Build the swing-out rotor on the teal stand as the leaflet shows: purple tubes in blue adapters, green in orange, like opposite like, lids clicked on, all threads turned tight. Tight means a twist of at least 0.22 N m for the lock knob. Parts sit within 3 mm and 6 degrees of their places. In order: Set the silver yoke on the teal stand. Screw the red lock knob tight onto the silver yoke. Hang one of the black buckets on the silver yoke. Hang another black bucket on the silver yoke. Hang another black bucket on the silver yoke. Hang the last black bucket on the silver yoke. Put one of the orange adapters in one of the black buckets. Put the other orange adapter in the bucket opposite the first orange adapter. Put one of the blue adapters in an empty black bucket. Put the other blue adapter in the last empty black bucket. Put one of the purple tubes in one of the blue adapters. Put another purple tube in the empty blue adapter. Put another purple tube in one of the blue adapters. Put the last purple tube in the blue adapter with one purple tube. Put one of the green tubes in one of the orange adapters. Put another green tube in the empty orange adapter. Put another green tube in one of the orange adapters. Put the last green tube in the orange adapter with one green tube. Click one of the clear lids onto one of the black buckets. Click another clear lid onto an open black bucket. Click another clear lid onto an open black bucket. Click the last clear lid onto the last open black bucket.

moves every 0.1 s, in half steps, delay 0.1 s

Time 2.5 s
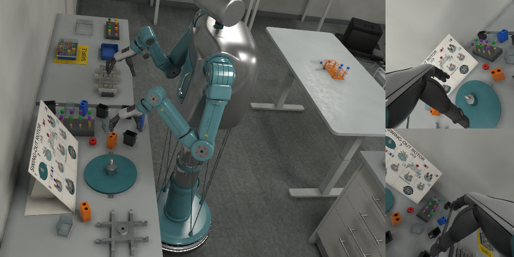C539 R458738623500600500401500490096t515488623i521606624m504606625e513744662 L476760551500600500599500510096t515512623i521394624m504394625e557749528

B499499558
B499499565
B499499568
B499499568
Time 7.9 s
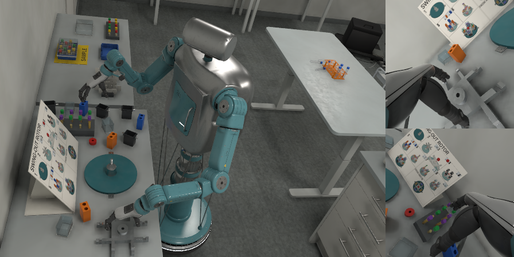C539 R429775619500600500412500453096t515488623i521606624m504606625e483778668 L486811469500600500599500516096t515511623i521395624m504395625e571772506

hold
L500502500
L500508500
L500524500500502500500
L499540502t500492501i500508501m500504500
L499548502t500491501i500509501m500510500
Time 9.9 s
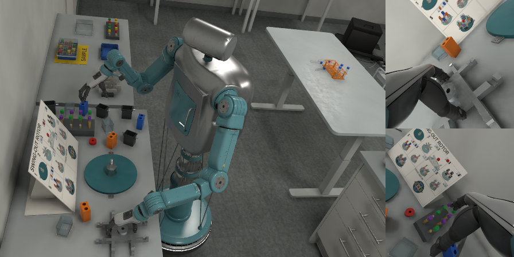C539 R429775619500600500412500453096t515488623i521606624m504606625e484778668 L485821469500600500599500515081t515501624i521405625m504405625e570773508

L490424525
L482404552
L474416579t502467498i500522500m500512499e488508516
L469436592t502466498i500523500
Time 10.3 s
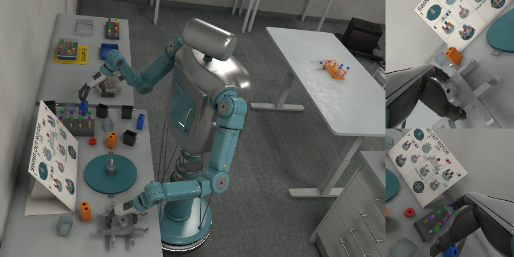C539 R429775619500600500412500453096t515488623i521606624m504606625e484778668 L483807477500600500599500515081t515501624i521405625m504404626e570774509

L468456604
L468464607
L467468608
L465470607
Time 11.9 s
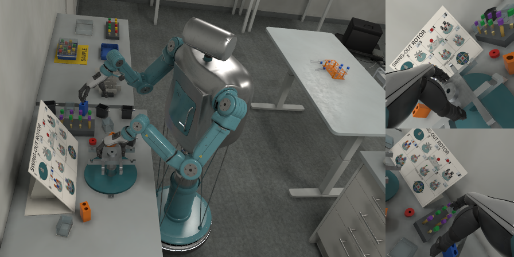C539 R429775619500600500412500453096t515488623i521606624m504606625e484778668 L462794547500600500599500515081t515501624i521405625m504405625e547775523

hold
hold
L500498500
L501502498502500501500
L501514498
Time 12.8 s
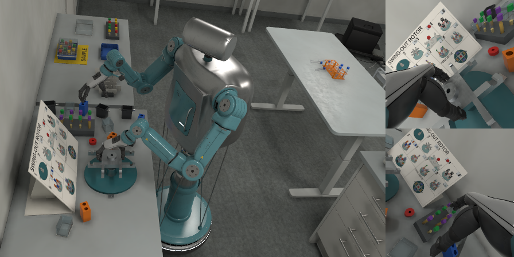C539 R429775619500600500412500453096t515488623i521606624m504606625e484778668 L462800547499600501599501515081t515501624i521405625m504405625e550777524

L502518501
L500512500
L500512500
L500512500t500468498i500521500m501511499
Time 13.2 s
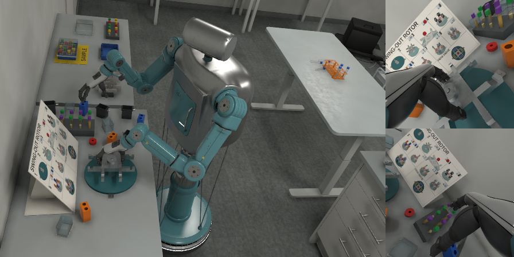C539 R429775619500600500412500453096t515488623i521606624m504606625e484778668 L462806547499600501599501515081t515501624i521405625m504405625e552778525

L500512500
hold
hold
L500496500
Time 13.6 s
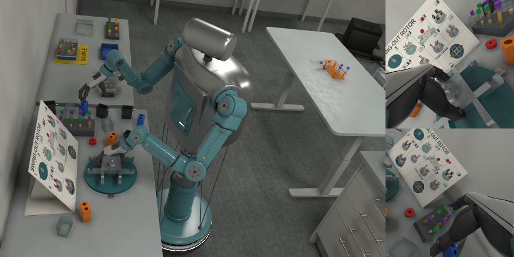C539 R429775619500600500412500453096t515488623i521606624m504606625e484778668 L462808547499600500599501515081t514501624i521405625m504405625e552778525

Lt502469499
hold
R502510494500494500500t500505501i500495501m500494500 L500500500t501484501i500510501m500505500
R502528481500482500500t500511501i500489501m500489500 Lt499500500i500499500m500500501
R505552464500466500500t500511501i500488501m500488500 L502500501t500501500m500499500
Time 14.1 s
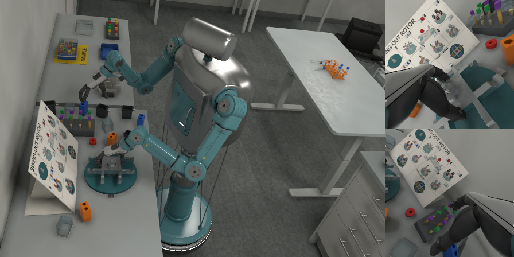C539 R429776618500600500413500450096t515491624i521602625m504603625e484778668 L462809546499600501599501515082t515502624i521405625m504405625e552778525

R506574449500450500500t500513500i500488500m500488500 Lt500501500i500498500m500498500
R508588438500440500500t500512500i500489500m500488500 L502502501t500501500i500498500m500498499
R509594433500438500500t500512500i500489500m500488500 Lt500502500i500497500m500497500
R509596433499438502500t500502500i500499500m500499500 L501488498t500506500i500494500m500494500
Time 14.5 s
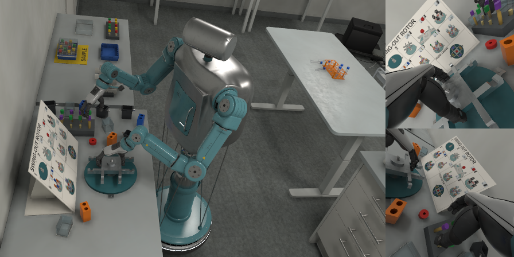C539 R430792607500600501437501422066t515506624i521587626m504588625e487780670 L462808547499600500599501515087t514504624i521402625m504402625e553778525

R509594436497438500500t500512500i500494500m500497500 L502464497t501505500m500495500
R506582446497446500500t500501500i500498500m500498500 L516448482i500498500m500497500
R505562461499462502500t500504500i500496500m500495500 L540446458
R503540477499478502500m500498500 L563450435
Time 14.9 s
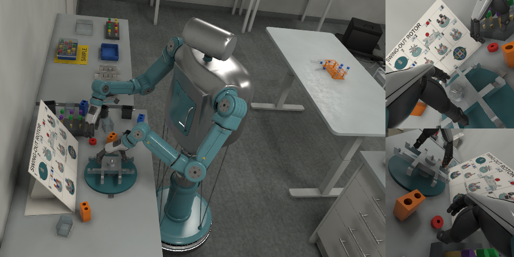C539 R431810595500600501473501404054t515514625i521582626m504583625e485779667 L464801544499600500599501515096t515510624i521397625m504397625e552777523

R503522490t501516498i500490499m500496499 L578456422
Rt500501500i500498500m500498500 L586462415
Rt500508499i500494499m500495499 L586464412500500497500
Rt499493500i500504500m500499500 L586464412
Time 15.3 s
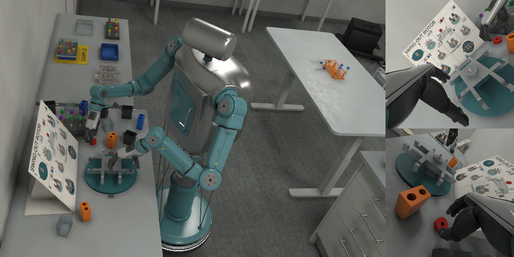C539 R432815593500600500479500402043t516520624i521576625m504580625e485779666 L480792528499600500599501515096t515510624i521398625m504397625e565775512

Rt500495500 L586464412
L586466412
L586466412
L586464412
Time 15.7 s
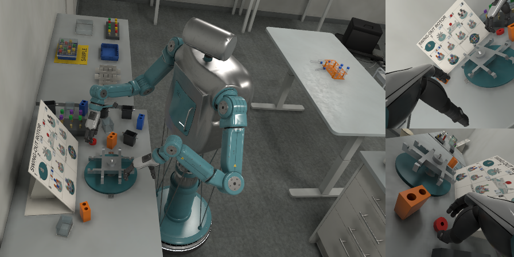C539 R432815593500600500479500402049t515515624i521579625m504579625e485779666 L500783507499600500599501515096t515510624i521398625m504397625e590763498

L584464414
L573468425
L556476444
L535486464
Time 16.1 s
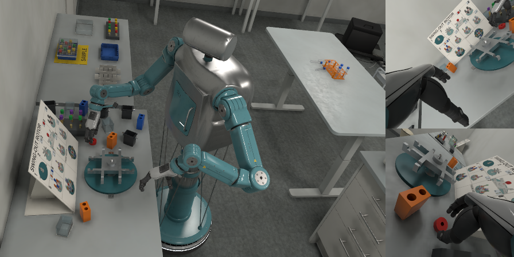C539 R432815593500600500479500402049t515515624i521579625m504579625e485779666 L514777493499600501599501515096t515510624i521398625m504397625e605753495

L516494482
L504498495498500499500
hold
hold
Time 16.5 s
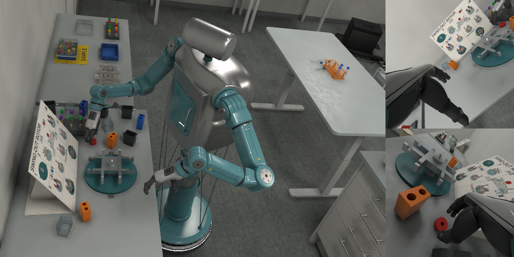C539 R432815593500600500479500402049t515515624i521579625m504579625e485779666 L518776489500600500599500515096t515510624i521398625m504397625e610751495

R498500499e494496505
Re477484523
Re465472539
Re460464542
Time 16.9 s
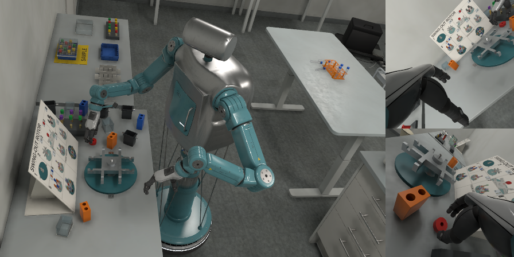C539 R432815593499600500479500402049t515515624i521579625m504579625e481776670 L518776489500600500599500515096t515510624i521398625m504397625e610751495

Re459460539
Re460458535
Re461458531
Re466462524
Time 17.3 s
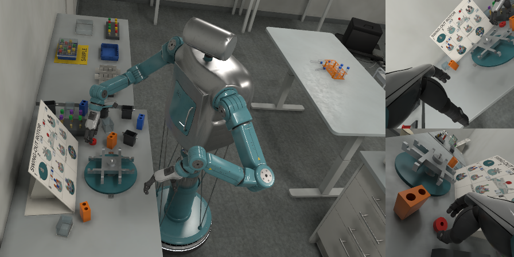C539 R432815593499600500479500402049t515515624i521579625m504579625e474769676 L518776489500600500599500515096t515510624i521398625m504397625e610751495

hold
R500500500
hold
hold
R500514500
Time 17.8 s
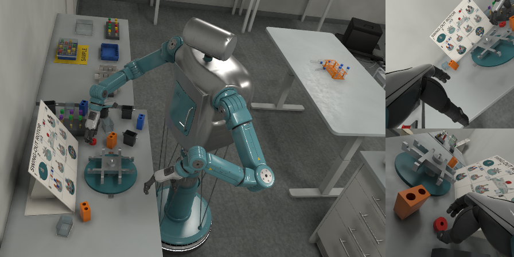C539 R432815593500600500479500402049t515515624i521579625m504579625e470765679 L518776489500600500599500515096t515510624i521398625m504397625e610751495

R500526500t500503500i500497500m500498500
R500534500t500509500i500492500m500492500
R500530500t500512500i500488500m500489500
R500518500t500507500i500492500m500492500
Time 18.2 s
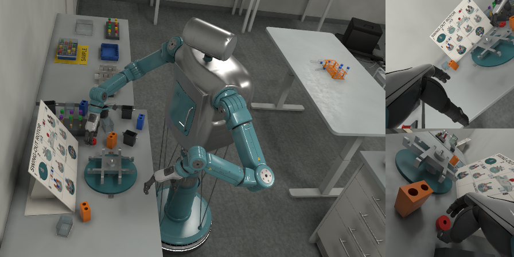C539 R432820593500600500479500402040t515519624i521575625m504574625e471766678 L518776489500600500599500515096t515510624i521398625m504397625e610751495

R498506499500500500500t500509498i500494499m500498499
Rt502523493i499486496m500495498
Rt504537485i499477492m500490496
Rt504537484i499475491m500489496
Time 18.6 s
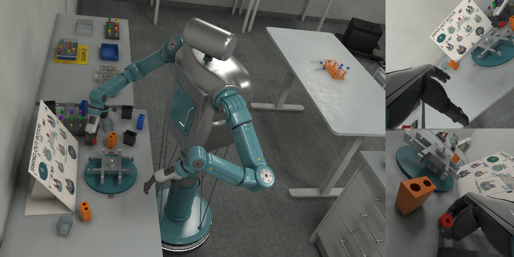C539 R432821593500600500479500402030t515525624i521570625m504570624e471766677 L518776489500600500599500515096t515510624i521398625m504397625e610751495

Rt505538484i499473490m501487496
Ri499472490
Rt505535485i499473490m501488496
Rt505533487i500476492m500490497
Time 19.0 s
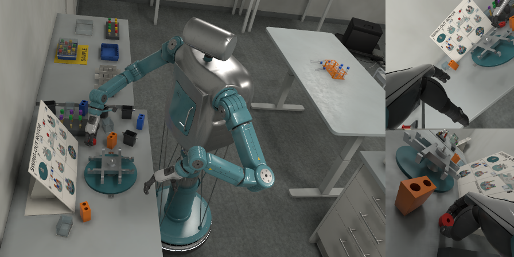C539 R432821593500600500479500402027t515527624i521569625m504568624e471766677 L518776489500600500599500515096t515510624i521398625m504397625e610751495

Rt504529489i500480493m500491497
Rt504526492i499482495m500493498
R501490498t503523493i498484495m500494498
R502468497500498500500t503521494i499485496
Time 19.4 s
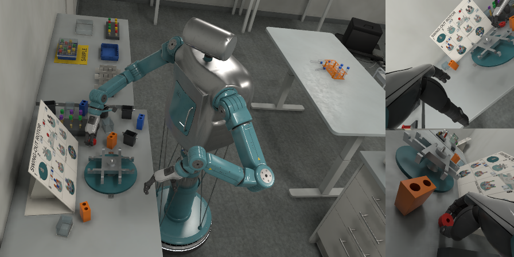C539 R432821593500600500479500402027t515526624i522570625m504568624e471766677 L518776489500600500599500515096t515510624i521398625m504397625e610751495

R509442485500492500500t503520494m501495498
R524426463500482500500
R540424442500472500500t503523493i499484495m501494498
R549430427500464500500t503525492i498482495m500493498
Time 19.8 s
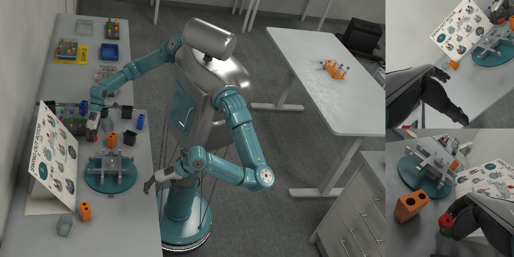C539 R435809587500600500488500401028t515526624i522570625m504568624e467763674 L518776490500600500599500515096t515510624i521398625m504397625e610751495

R554438418501460498500t503527491i498480494
R556446414500458497500m500492498
R559456411498456499500
R561468408500454500500
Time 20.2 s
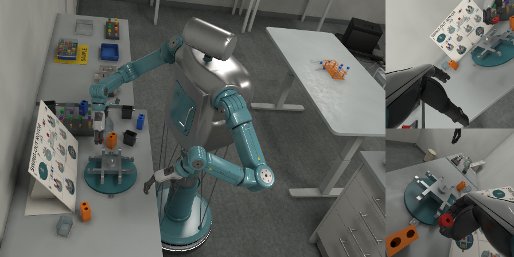C539 R445798573500600500513500401028t515526624i521570625m504568625e463761662 L518776489500600500599500515096t515510624i521398625m504397625e610751495

R561478408500454500500
R559486411498458499500t503526491i500481494m501494497
R548494428498466499500
R532504452500476500500t503525492i500482495m501494498
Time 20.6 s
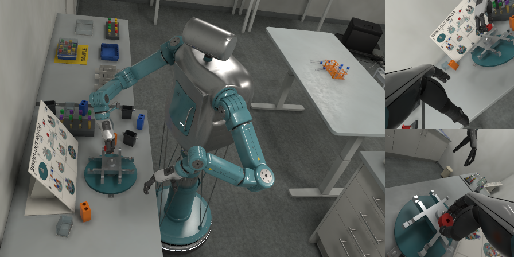C539 R457793553500600500544500410028t515526624i521570625m504568625e463756641 L518776489500600500599500515096t515510624i521398625m504397625e610751495

R517510475500488500500
R507508491
R501504498497500500500
hold
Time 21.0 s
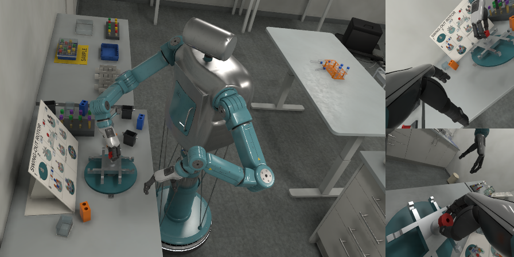C539 R462794547501600500554500416028t515526624i522570625m504568625e465755633 L518776489500600500599500515096t515510624i521398625m504397625e610751495

hold
hold
R497504500t503524493
R494510501502500501500
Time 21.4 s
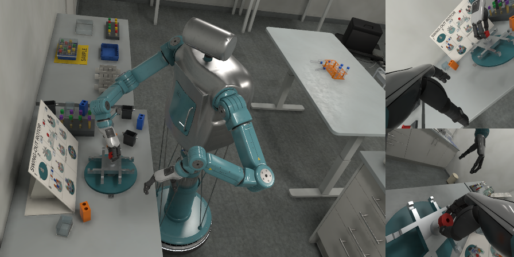C539 R462794547500600499554499416028t515526624i522570625m504568625e465755633 L518776489500600500599500515096t515510624i521398625m504397625e610751495

R496520499t503523493
R498524499i498483495
R500518500m500494498
Rt503522493
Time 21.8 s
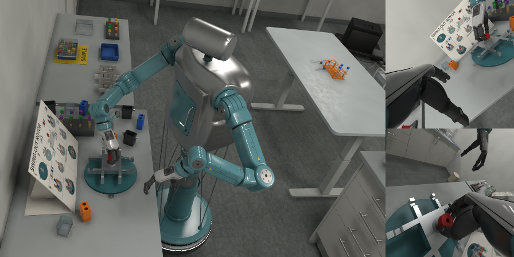C539 R461798547500600500554500416028t515526624i521570625m504568625e466756633 L518776489500600500599500515096t515510624i521398625m504397625e610751495

hold
hold
R499502502500538500500
R499504502500578500500
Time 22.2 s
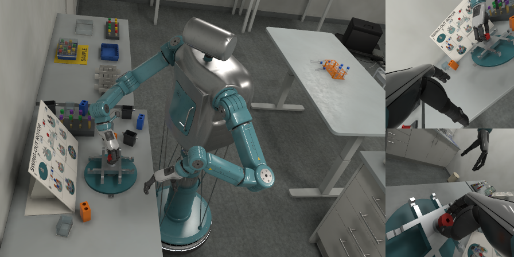C539 R461798547500600500552500415028t516526624i521570625m504568625e466756633 L518776489500600500599500515096t515510624i521398625m504397625e610751495

R500504503500596500500t503523492
R500504503500598500500
R502504501500598500500
R502502501500598500500t503524492i499481494
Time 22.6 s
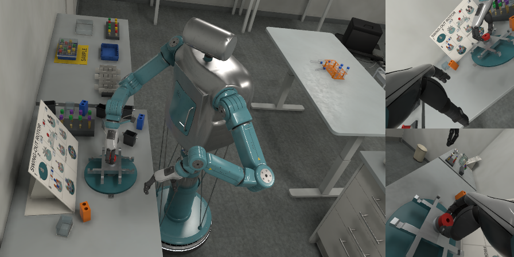C539 R462798547500600500479500402028t516526624i521570625m504568625e471765641 L518776489500600500599500515096t515510624i521398625m504397625e610751495

R500502500500598500500t503525492m500493498
R500502500500598500500t503526492
R502502501500598500500t503526491
R502502501502592501500t502520494i499486496m501495498e532496442 L498500499
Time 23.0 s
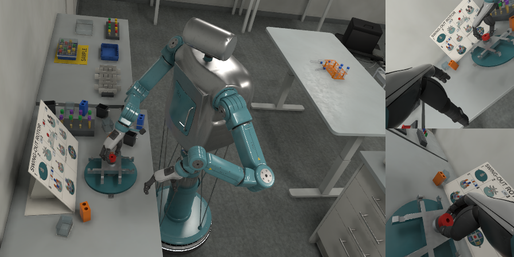C539 R462798547501600499427500432028t515526624i521570625m504568625e479770636 L518776489500600500599500515096t515510624i521398625m504397625e610751495

R502502501502564501500t501507499i500495499m500498500e506482459
R500502500500532503500t500499500i500501500m500501500
R498502499500506500500t500499500i500501500m500501500e489488494
R495502496501494498500t501498500i500502500m500502500e480488503
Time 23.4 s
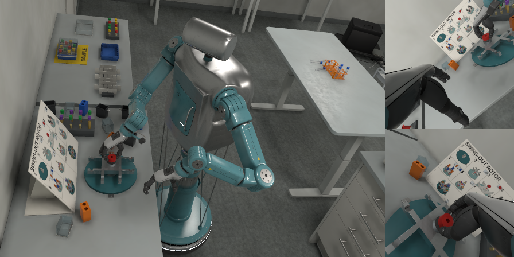C539 R462798547500600500407500463031t515524624i521571625m504569625e482768627 L518776489500600500599500515096t515510624i521398625m504397625e610751495

R488504496t501498500i500502500m500502500e484490501
R485504491500496500500t501494500i500505500m500506500e490492497
R484504475500484500500t500490500i500510500m500511500e483480492
R486504459500470500500t501491499i500508500e473470489
